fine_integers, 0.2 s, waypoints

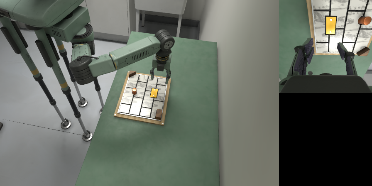R 684 10 111, 0 0 -100, -97 -25 0, 65. Base. Camera 900 -680 942, -26 54 -80, 90 44 0
68416,990,11057,-24798,19267,-13,6455,0,0,0

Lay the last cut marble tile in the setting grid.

64917,-140,12907,-24799,19270,17,10296,-19,-3,0
